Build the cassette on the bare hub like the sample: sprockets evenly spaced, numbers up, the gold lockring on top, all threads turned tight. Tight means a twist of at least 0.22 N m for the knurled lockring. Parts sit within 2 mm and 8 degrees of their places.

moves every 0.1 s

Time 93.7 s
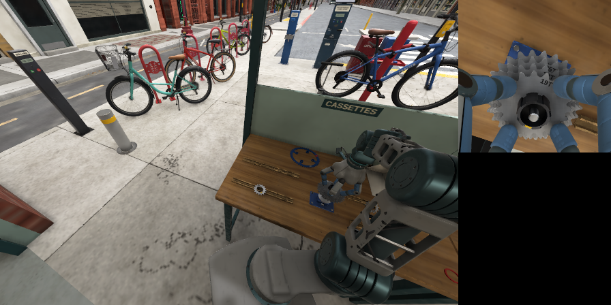C546 R613649340500600500570500429056t500462657i538500657m500537657r461500657e581555282 E488545

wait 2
Rt500507498i489500497m500490497r512500497
Rt500501500i496500499m500497499r505500499
Rt500495500i504500500m500505500r497500500
Rt500493501i507500501m500508501r495500501
Rt500492501i508500501m500509501r494500501
Rt500494501i507500501m500508501r493500501
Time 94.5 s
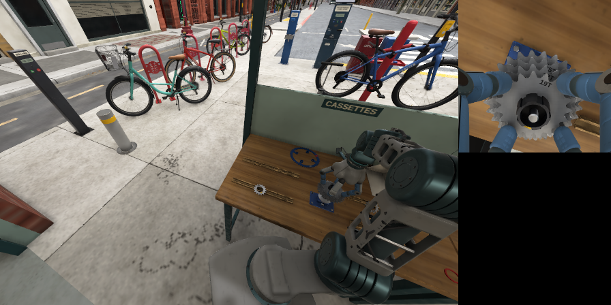C546 R613649340500600500570500429070t500455658i544500658m500544658r459500657e581555282 E488545

Rt500498500i505500500m500503500r493500500
Rt500501500m500500499r494500500
R500497500i499500500m500499500r496500500
R500489500m500499500r499500500
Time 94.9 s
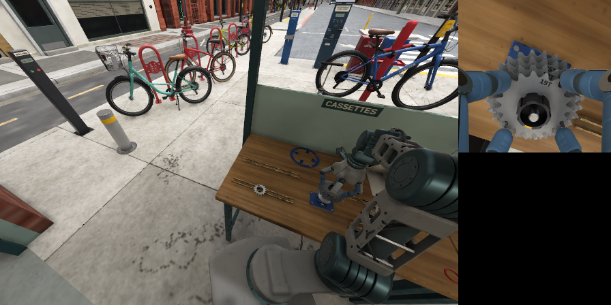C546 R613648340500600500570500429071t500455658i547500658m500545657r452500657e581555282 E488545

R497480501504496499500r502500500
R492472504509489498500r503500500
R483470510516481495500t500511500i488500500m500488500r511500500
R473474517522473491500i488500500r512500500
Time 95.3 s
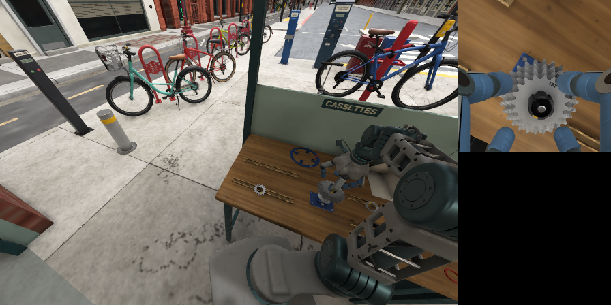C546 R608637344504598517583506445061t500461658i541500658m500540658r458500657e576553273 E488545

R466479521524469487500t500506500r511500500
R465482522525469484500t500504500r505500500
R469486520525470481500t500502499i498500499
R476489515525472479500t500506498i494500498m500494498r505500498
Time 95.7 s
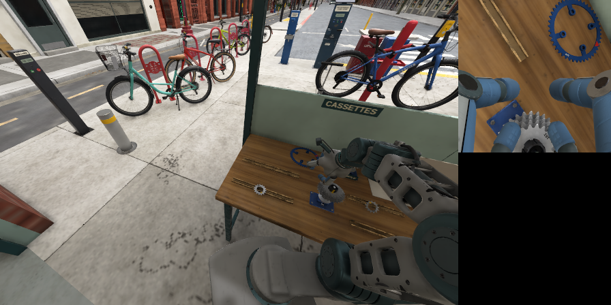C546 R595630353511583554599495487048t500467657i533500657m500533657r465500657e569553254 E488545

R482492510521477480500t500501500i499500500m500499500r502500500e498503469
R486494508515484484500e503500482
R491496505509491490500i502500501m500502501r499500501
R496498503504496496500
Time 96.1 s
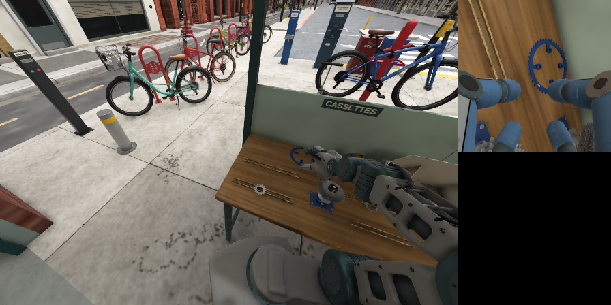C546 R590627357514569571597475505046t500467658i532500657m500532657r467500657e569553245 E488545

hold
R500500500500500500500m500501500
hold
R500501500
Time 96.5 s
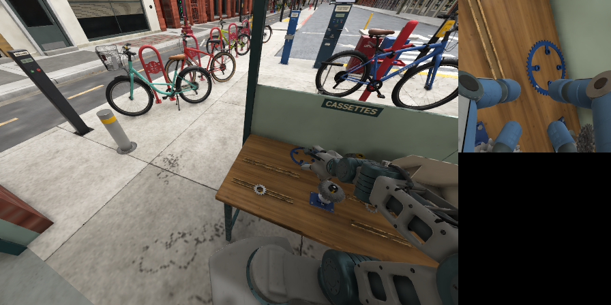C546 R590626357514568572597475505046t500467658i532500657m500533657r467500657e569553245 E488545

hold
B495500506
B485500518
B474499531
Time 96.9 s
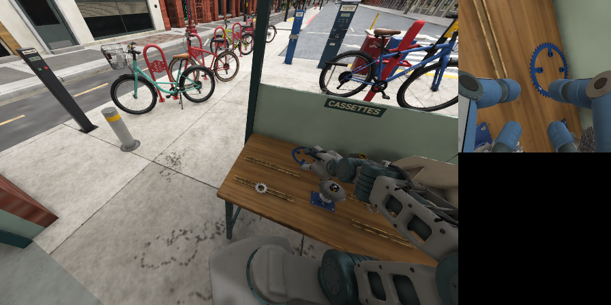C546 R590627357514569572597475505047t500467658i532500657m500533657r467500657e569553246 E488545

R500499498 B465499543
R499499500 B456498552
B449497561
B443496568
